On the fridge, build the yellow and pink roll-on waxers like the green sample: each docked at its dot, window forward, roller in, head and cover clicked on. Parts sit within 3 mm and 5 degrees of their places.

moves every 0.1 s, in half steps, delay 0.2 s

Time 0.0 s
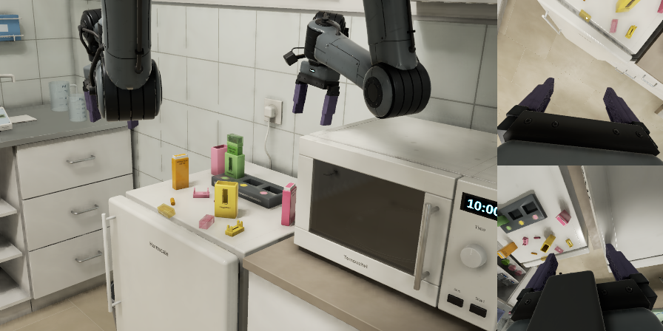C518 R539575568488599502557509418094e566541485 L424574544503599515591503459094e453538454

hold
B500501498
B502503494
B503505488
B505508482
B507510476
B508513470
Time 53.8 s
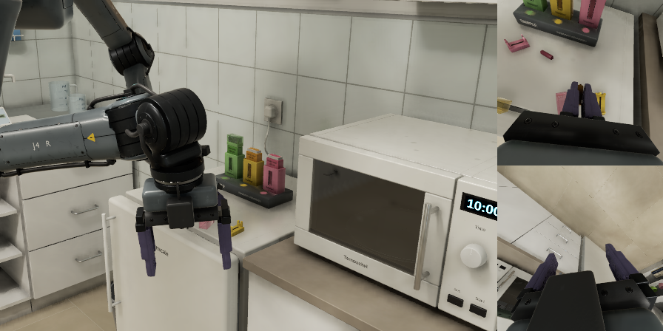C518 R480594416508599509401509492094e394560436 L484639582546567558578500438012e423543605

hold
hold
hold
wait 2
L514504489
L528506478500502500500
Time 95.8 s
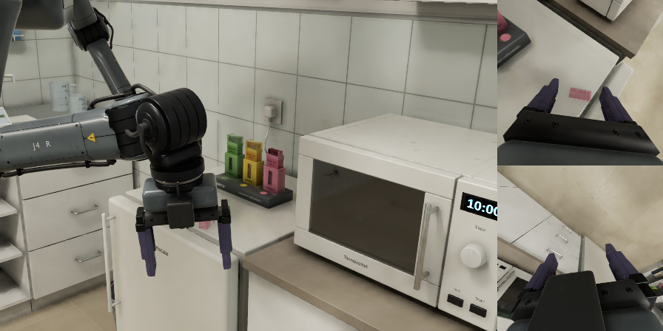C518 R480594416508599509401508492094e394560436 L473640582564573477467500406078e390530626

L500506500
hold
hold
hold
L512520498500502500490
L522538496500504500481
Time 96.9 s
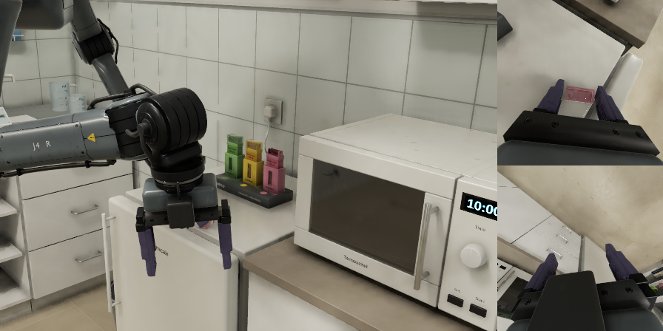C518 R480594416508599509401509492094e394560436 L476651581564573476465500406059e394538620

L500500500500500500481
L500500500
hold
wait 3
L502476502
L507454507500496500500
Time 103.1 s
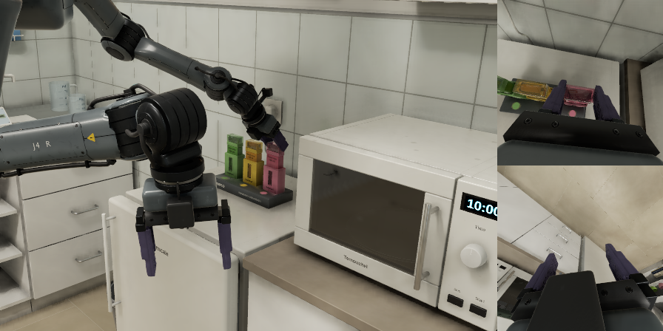C518 R480594416508599509401509492094e394560436 L524610630549573548569501428051e415534618

L500514498
L500508500500500500510
L500504502500500500507
hold
hold
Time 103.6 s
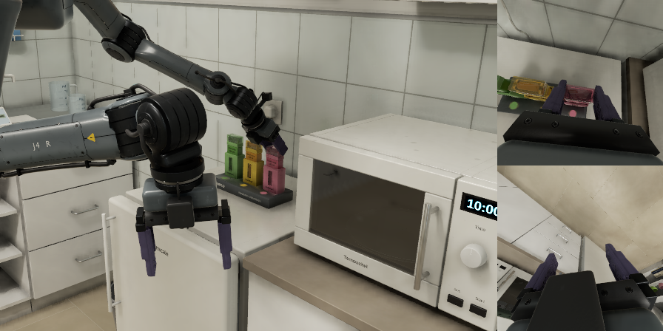C518 R480594416508599509401509492094e394560436 L524613630549573548569500428051e416535618

hold
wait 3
L495480493
L487460486500500500507
L473448475
L458446459498500500519e454494517
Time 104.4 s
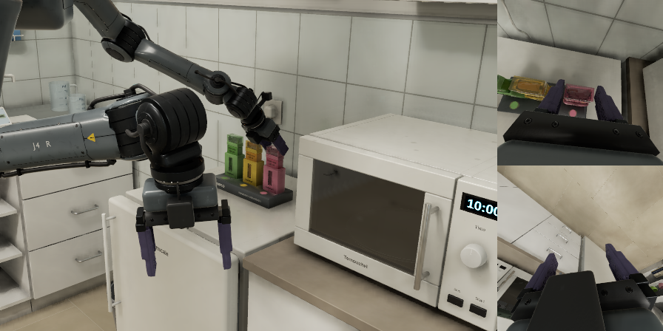C518 R480594416508599509401509492094e394560436 L523610629549573548569500428058e414534619

L448452449e450496516
L440464442500500500531e456494514
L440470440
L444474441500500500510
L455480454
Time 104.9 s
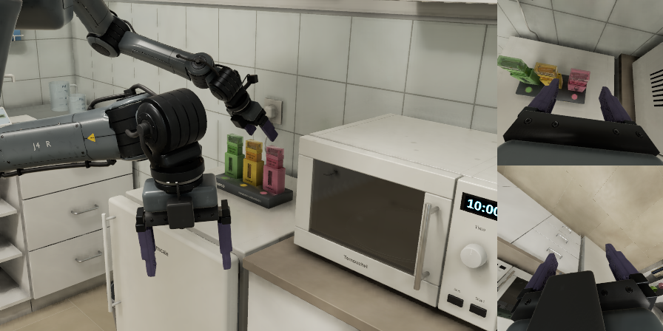C518 R480594416508599510401509492094e394560436 L509598616549573547569500428089e401531624

L468486469
L485494485
L495500495
hold
hold
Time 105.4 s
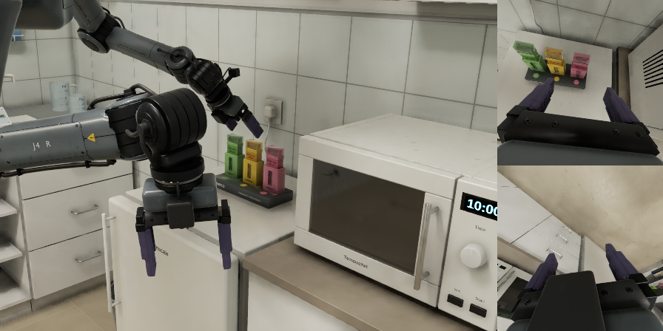C518 R480594416508599509401509492094e394560436 L500594608550573547569500428094e398530626

hold
hold
hold
hold
hold
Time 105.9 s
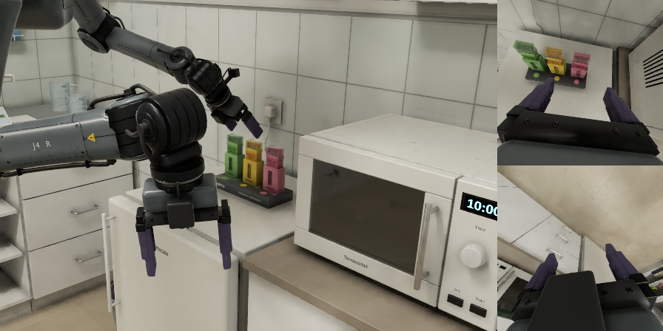C518 R480594416508599509401509492094e394560436 L500594608549573547569500428094e398530626

hold
hold
hold
hold
hold
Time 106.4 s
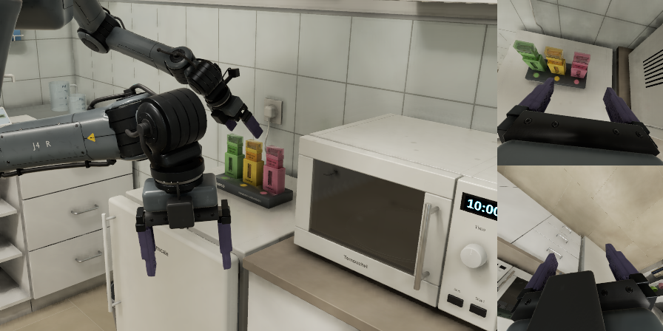C518 R480594416508599509401509492094e394560436 L500594608549573547569500428094e398530626

done
